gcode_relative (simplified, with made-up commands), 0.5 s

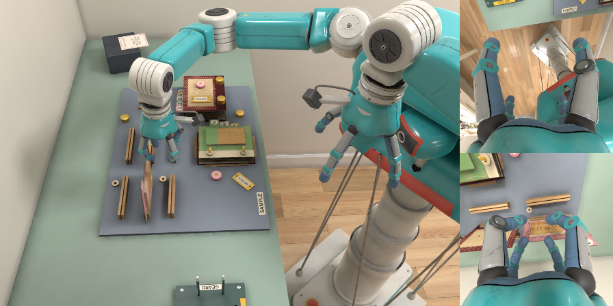R 480 -422 155, -1 1 -100, 100 0 -1, 44, tips 0 -29 123, 29 0 123, 0 29 123, -29 0 123. L 352 -36 396, 0 0 -100, 0 -100 0, 126, tips 0 73 123, 73 0 123, 0 -73 123, -73 0 123. Base. Camera 797 151 883, -45 -48 -75, -76 65 3

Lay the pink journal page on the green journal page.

T1 G91 G1 X41.8 Y0.1 Z22.6 A0.2 B0.1 C7.0 S44.0
M100 (base) -0.4 0.0 0.0
